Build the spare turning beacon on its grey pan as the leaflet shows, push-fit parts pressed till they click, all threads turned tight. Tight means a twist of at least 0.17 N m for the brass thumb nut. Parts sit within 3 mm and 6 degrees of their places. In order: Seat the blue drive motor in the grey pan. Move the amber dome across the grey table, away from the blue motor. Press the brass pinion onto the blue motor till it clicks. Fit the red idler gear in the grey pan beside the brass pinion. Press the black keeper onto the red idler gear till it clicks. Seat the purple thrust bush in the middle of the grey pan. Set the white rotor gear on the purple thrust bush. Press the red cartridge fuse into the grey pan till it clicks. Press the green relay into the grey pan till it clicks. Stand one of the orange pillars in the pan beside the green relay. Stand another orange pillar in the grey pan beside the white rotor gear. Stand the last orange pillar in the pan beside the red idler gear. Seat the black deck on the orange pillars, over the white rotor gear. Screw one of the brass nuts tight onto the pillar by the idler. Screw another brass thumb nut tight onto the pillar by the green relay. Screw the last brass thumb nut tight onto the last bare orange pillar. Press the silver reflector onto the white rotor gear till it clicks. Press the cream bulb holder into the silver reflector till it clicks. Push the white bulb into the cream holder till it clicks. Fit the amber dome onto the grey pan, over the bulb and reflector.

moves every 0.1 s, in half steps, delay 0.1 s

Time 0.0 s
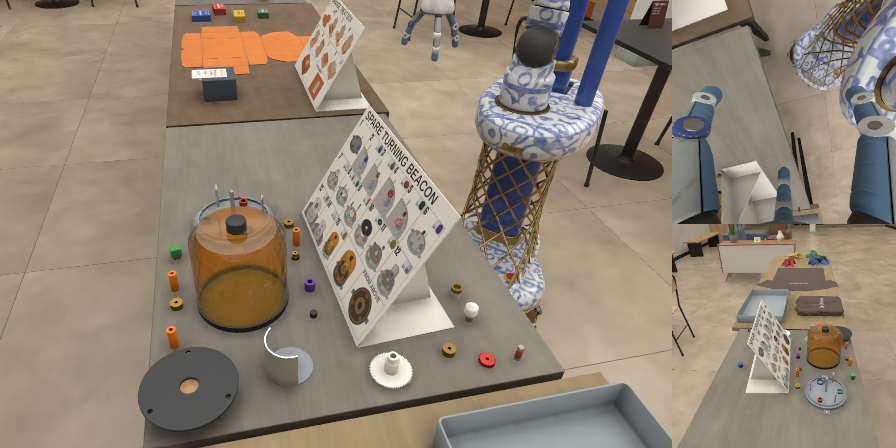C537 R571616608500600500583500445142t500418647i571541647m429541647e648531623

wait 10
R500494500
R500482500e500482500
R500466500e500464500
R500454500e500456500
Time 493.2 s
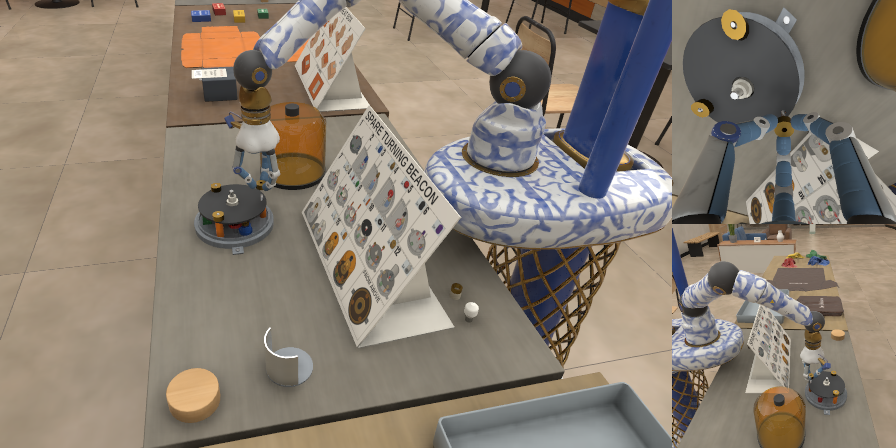C537 R463657494501600499595500530018t500483646i515509646m485508647e526552522

R501508498
R498508499
R498508499
R500510500
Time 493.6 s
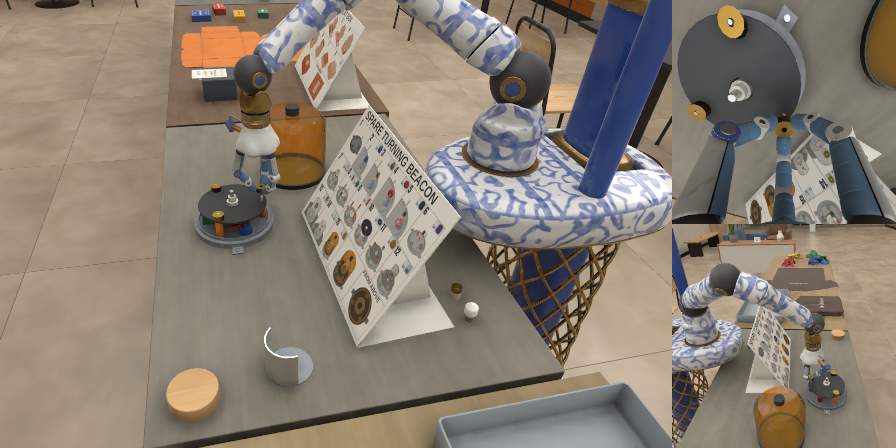C537 R463660494501600500595500530018t500483646i515509646m485508647e525553522

R501510498
R500506500
R500504500
R502504501
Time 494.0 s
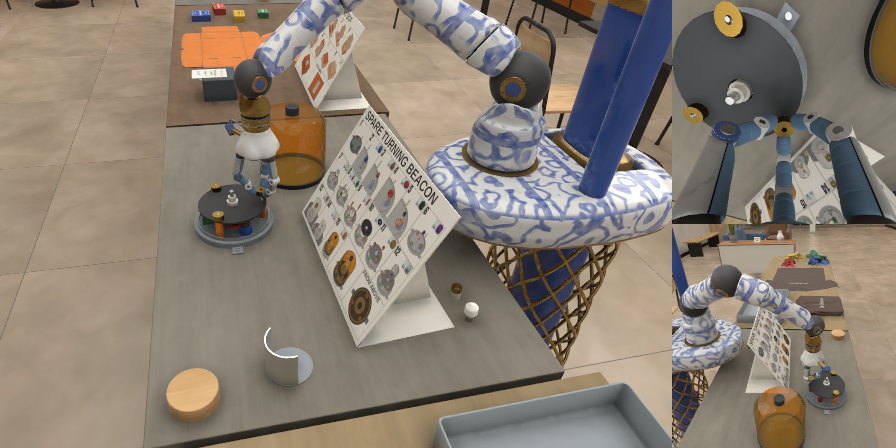C537 R463661494501600499595500530018t500483646i515509646m485508647e525554522

R502504501
R499504502
R500504500
R500506500
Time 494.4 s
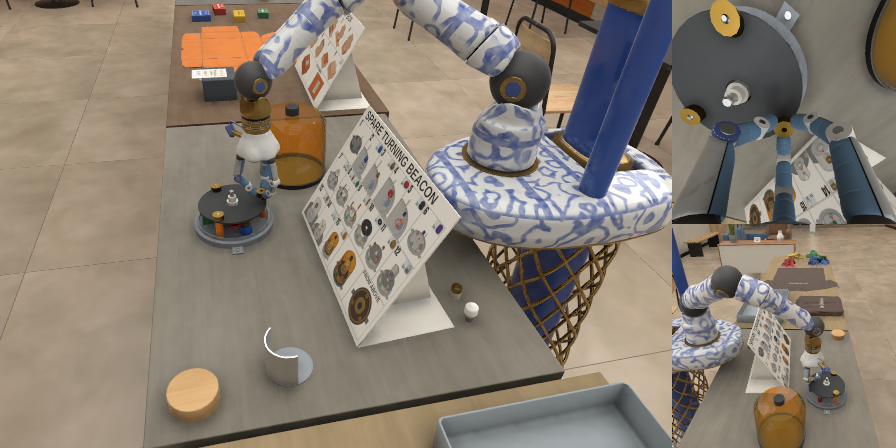C537 R463662494501600499595500530018t500483646i515509646m485508647e524555522

R500508500
R500506500
R500504500
R500504500
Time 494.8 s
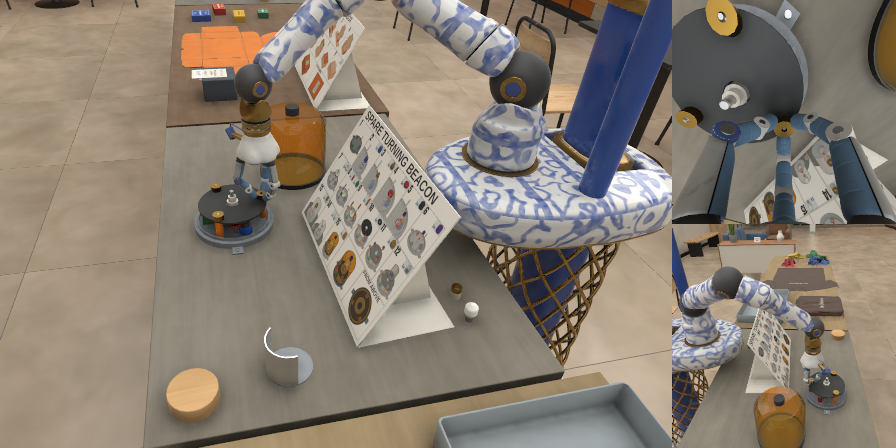C537 R463664494501600500595500530018t500483646i515509646m485508647e524555522

hold
R500502500
R500504500
R500504500
R500504500
R500500500
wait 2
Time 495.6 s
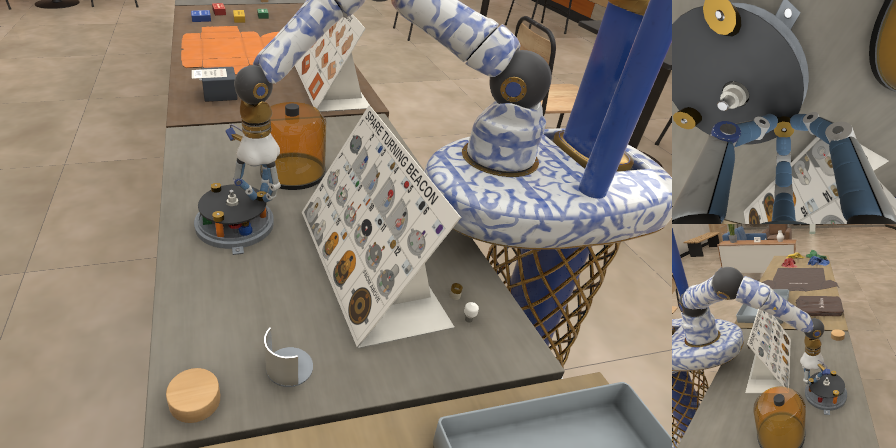C537 R463664494501600499595500530018t500483646i515509646m485508646e524556522

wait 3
R500500500500544500500t499510496i487494494m514492493
R500500500500590500500t499513494i484492491m517490491
R500500500501608498500
R500500500501610498500i483492491
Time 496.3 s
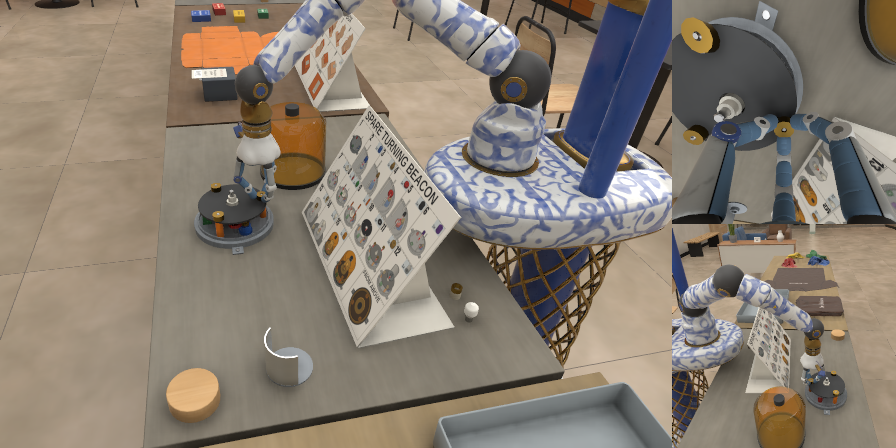C537 R463664494500600499600500498017t500484646i515508646m485508646e524554519

R500500500503610499500i483493491m516489490
R500500500503610499500
R500500500501610498500
R500500500500610500500
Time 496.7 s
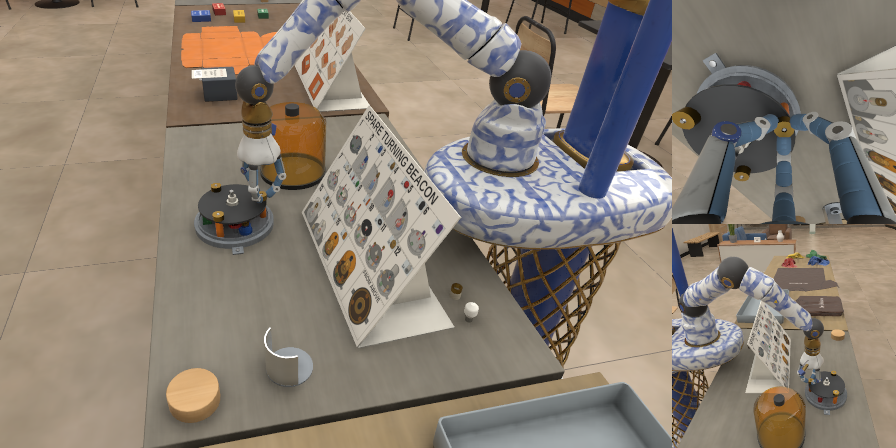C537 R463664494500600499567500426017t500484646i515508646m485508646e523550512

R499500502502610501500
R499500502501610498500
R497502501501610498500
R497502501501610498500
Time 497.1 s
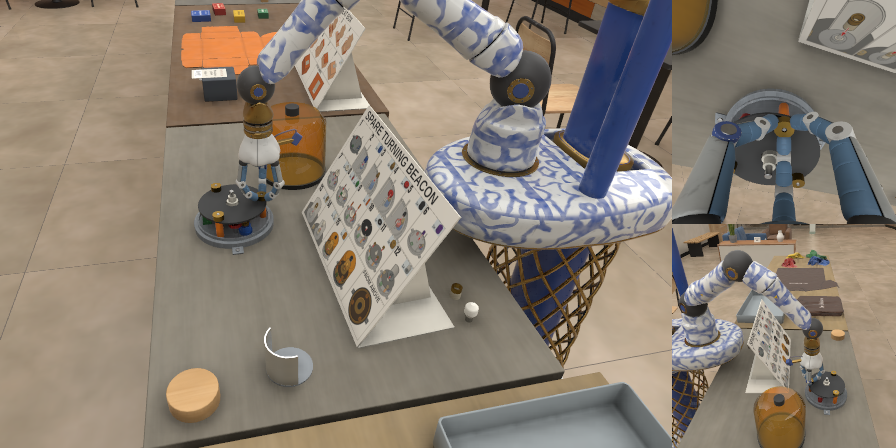C537 R463664494499600499491499400017t500484646i515508646m486508646e523547504

R497500501503610499500
R497500501502608501500
R499502502500608500500
R499502504500610500500
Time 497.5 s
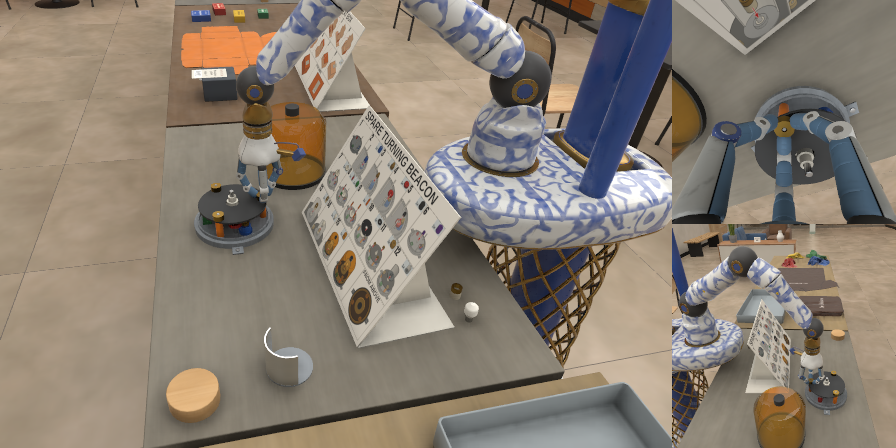C537 R463664494499600500421500438017t500483646i515508646m486508646e523546496

R497502503501610498500
R499500504501608498500i482495491m515489491
R499502504500608500500
R499502504502610501500
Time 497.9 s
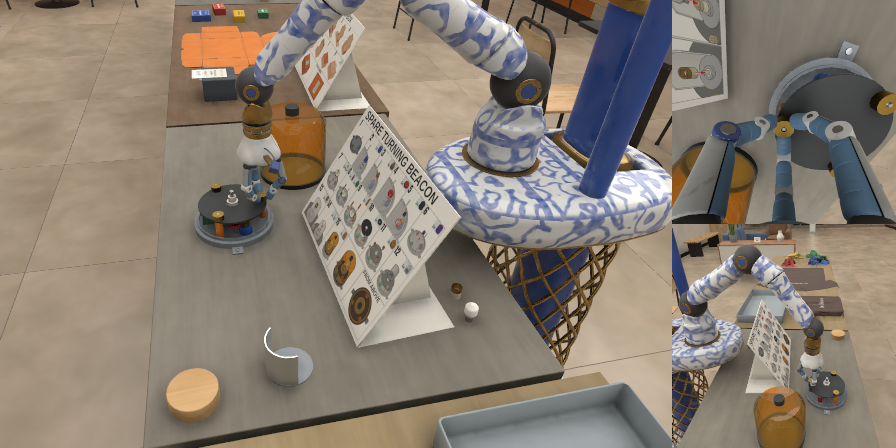C537 R463664494500600500401500515017t500483647i515507646m486508646e522546488

R499500504503610499500
R499502504501610498500
R499502504500608500500
R499502504502608501500
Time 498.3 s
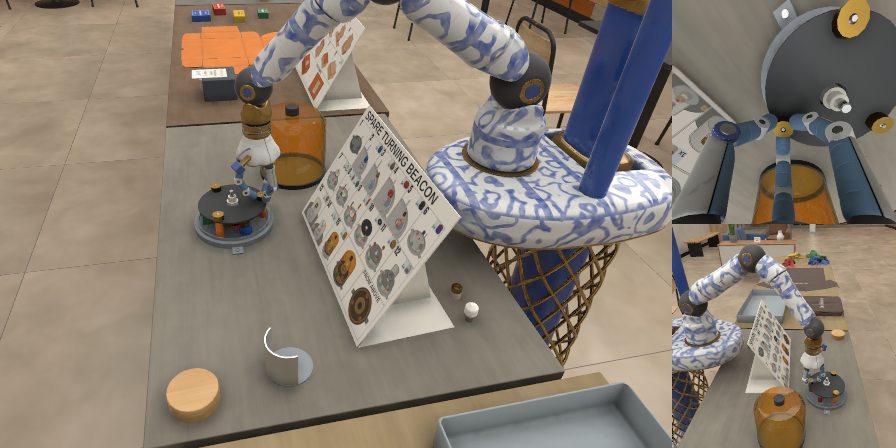C537 R463665494500600500444500583017t500483647i514508646m485507646e522548480

R500502504503610499500
R500502504501610498500
R500502504500610500500t499514493i485495492m517492491
R500502504502608501500
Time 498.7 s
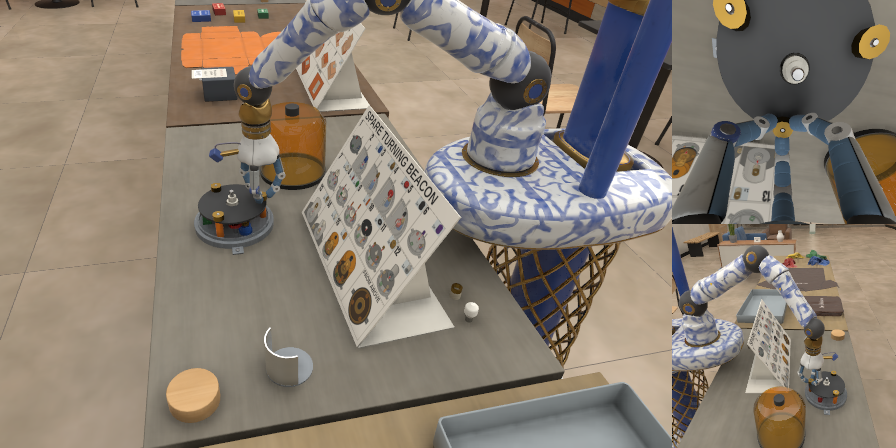C537 R463665494501600500522500597017t500483647i513508645m484506646e522550473

R501502503503608499500
R499500502501610498500
R499500504500610500500
R500500504500608500500t499513494i486493492
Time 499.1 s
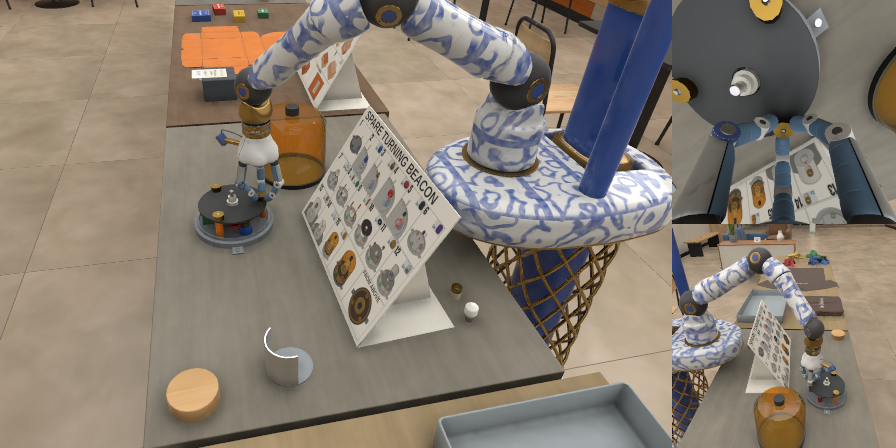C537 R463665494501600499591500541017t500484646i512510645m483508647e522554465

R501502503501610498500
R501500503501602498500
R499500502502564501500t499511495i486491492m518490490
R499500502502524501500
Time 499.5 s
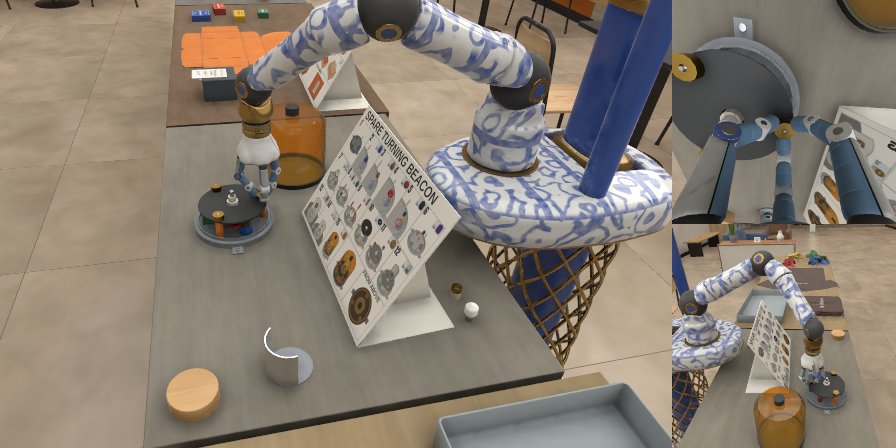C537 R463665494500600499596499474017t500485646i513510646m484509647e522557461

hold
hold
R500500500500500500500
hold
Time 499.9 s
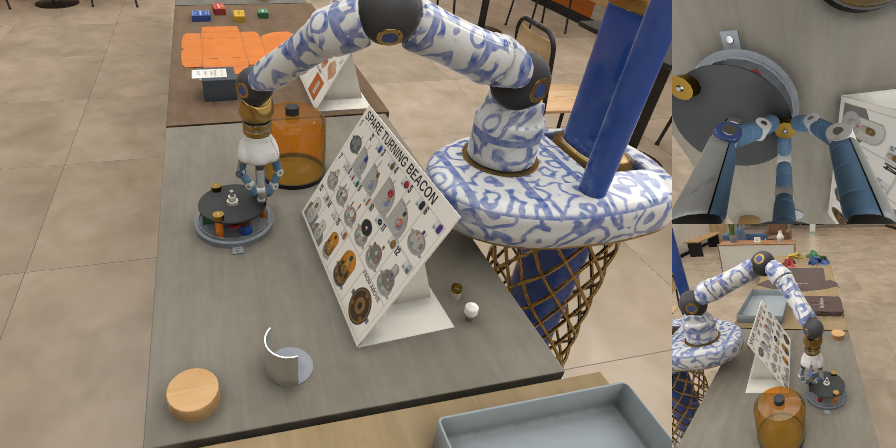C537 R463665494500600499593500463017t500485646i514510646m484509647e522557460

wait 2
R499500502t499509495i487493493m515491492
R499502502501496498500t500504498i494497497m507496497
Rt500499500i501500500m499500500
R501500503500496500500t500499500i501500500m499500500
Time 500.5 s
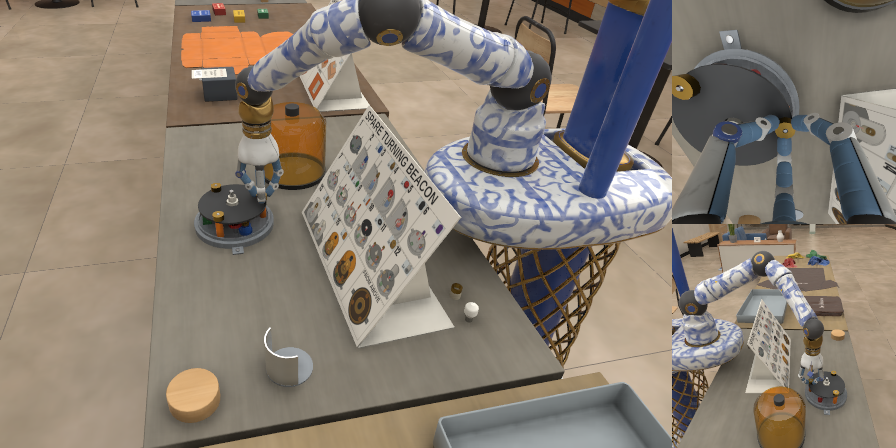C537 R463665494500600499593500463018t500485646i514510646m484510647e522557460

R501502503500496500500t500498500i501500500m499500500
R501502503500490500500t500498500i502501500m499500500
R502502501500454500500t500495500i504502500m497502499
R502500501500416500500t500494500m496502499
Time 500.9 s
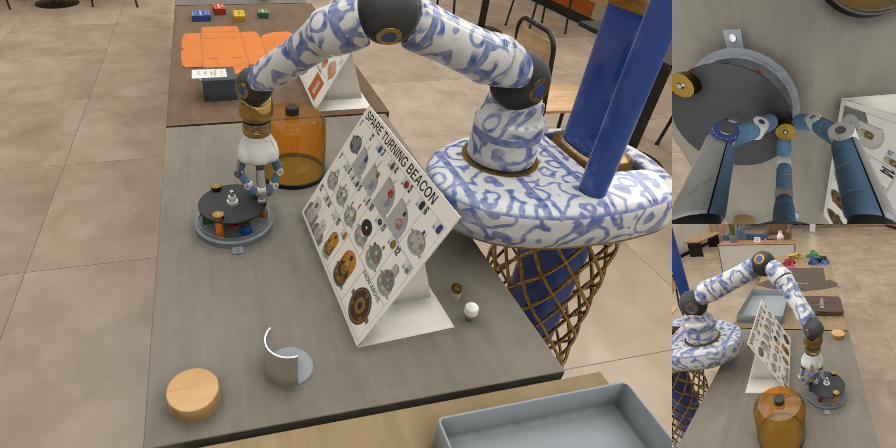C537 R463665494500600499596500471023t500482646i516511646m481511647e522557460

R500500500500396500500i503501500
R500500500500392500500i502500500m499501500
R500500500500392500500m501500500
R500500500500390500500m501499500
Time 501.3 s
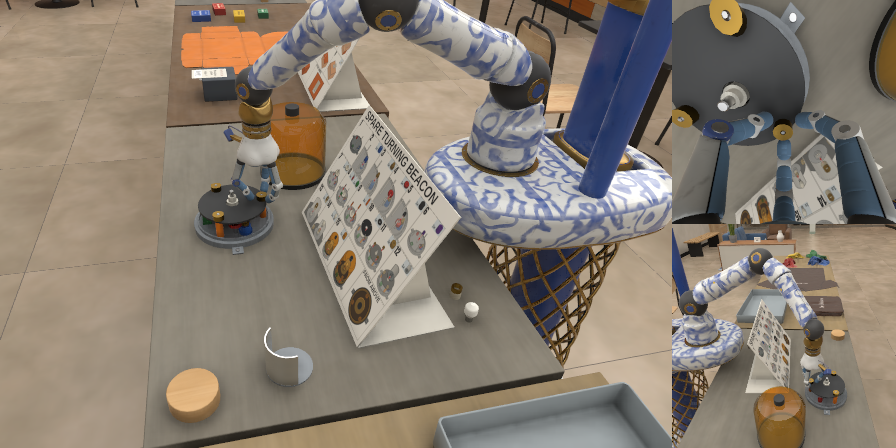C537 R463665494500600500589500545031t500477646i520512646m478513646e522554465

R501498498500390500500
R503498499498392499500
R500500500498392499500
R500500500500390500500
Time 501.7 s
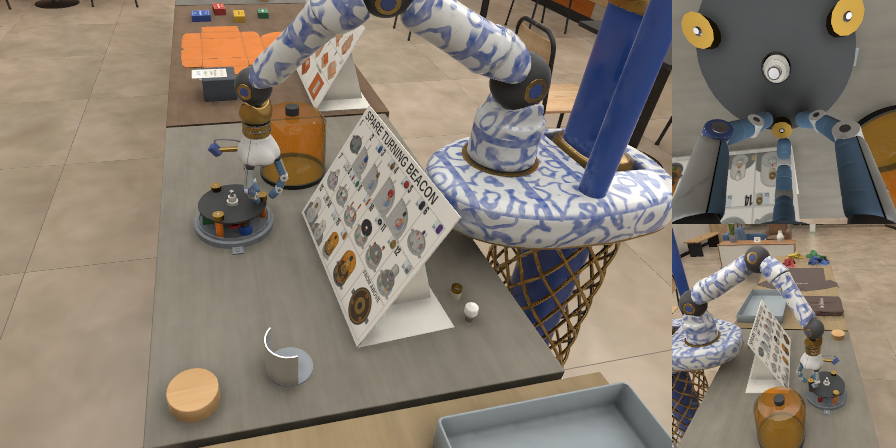C537 R463665494501600500528500596031t500477646i520512646m479512646e522550472

R500500500500390500500
R500498500500390500500
R500500500498390499500
R502500501498392499500
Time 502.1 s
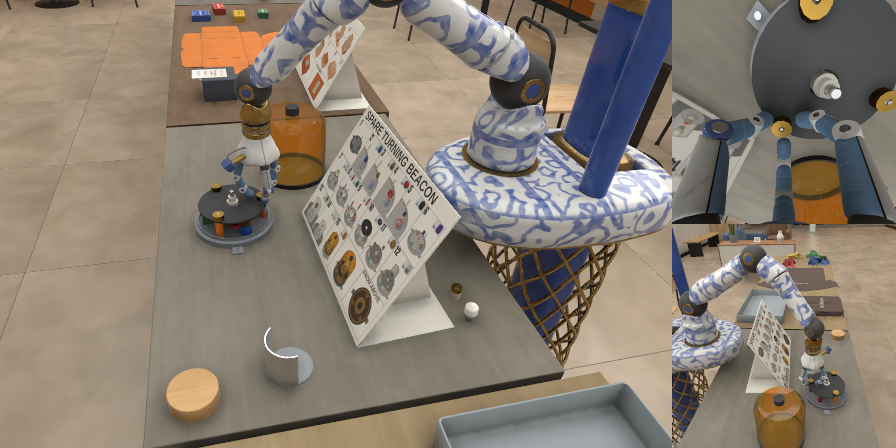C537 R463665494500600501448499586031t500477646i520512646m479512646e522548479

R502498501499392502500
R500498500499392502500
R500500500498392499500
R500500500498392499500
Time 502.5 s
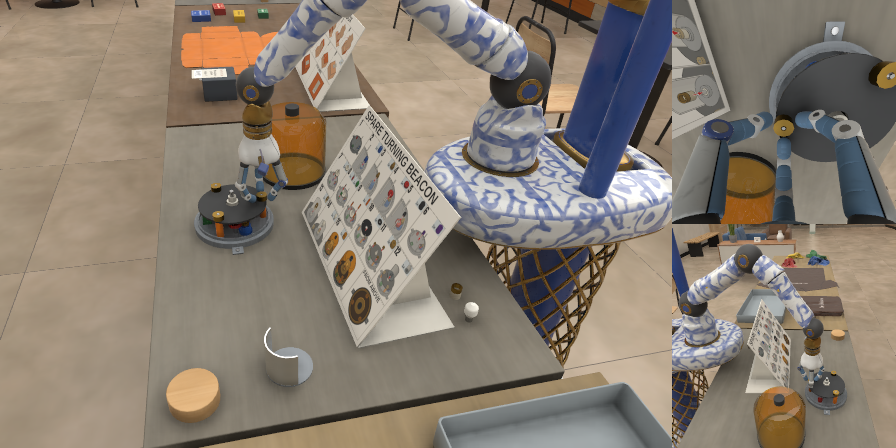C537 R463665494499600501402499521031t500477646i520512646m479512646e522546487

R500500500500390500500
R501500498500390500500
R501500498500390500500
R500500500497392501500
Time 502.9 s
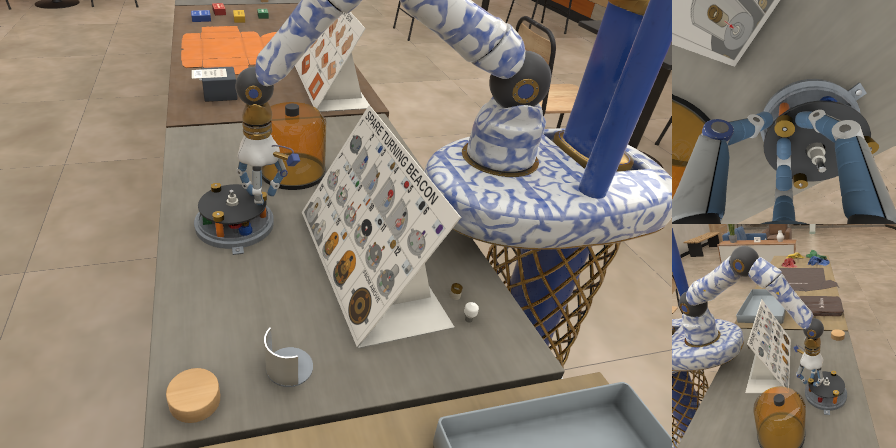C537 R463665494500600501418500443031t500477646i520512646m479512646e522546495

R500498500497392501500
R500498500500390500500
R500500500500390500500
R500500500500392500500
